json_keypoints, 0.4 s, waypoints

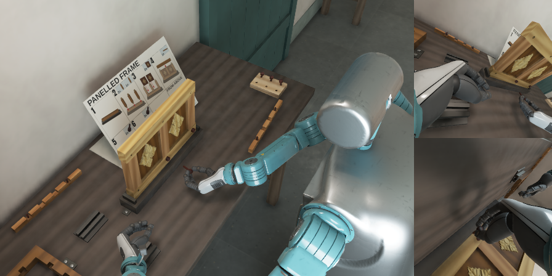R 538 37 52, 92 -28 -26, 19 93 -31, 7, tips 15 36 124, 23 57 125, 6 58 125. L 526 288 86, 0 -95 -31, -98 -7 20, 4, tips 16 -37 125, 21 -56 125, 4 -56 125. Base. Camera 25 758 1239, 35 -55 -76, -85 -53 0
{"right": {"points": [426.9, 70.5, 84.1, 535.2, 24.7, 56.4, 540.3, 49.7, 48.2], "thumb": [15.3, 35.8, 123.5], "index": [23.4, 57.1, 125.4], "middle": [5.8, 58.1, 124.8]}, "left": {"points": [526.0, 402.5, 122.7, 514.5, 287.4, 88.4, 538.0, 289.1, 83.6], "thumb": [15.6, -37.2, 124.7], "index": [21.0, -56.1, 125.2], "middle": [4.2, -56.4, 125.3]}, "base": [0.0, 0.0, 0.000]}

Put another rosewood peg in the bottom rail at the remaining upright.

{"right": {"points": [417.7, 156.4, 70.4, 535.0, 130.0, 64.5, 536.8, 147.5, 55.0], "thumb": [15.3, 48.8, 119.5], "index": [22.4, 51.0, 122.3], "middle": [5.9, 50.6, 121.3]}, "left": {"points": [526.2, 402.4, 122.5, 514.7, 287.3, 88.3, 538.3, 288.9, 83.4], "thumb": [15.5, -37.1, 124.7], "index": [20.9, -56.4, 125.8], "middle": [4.2, -56.3, 125.3]}}
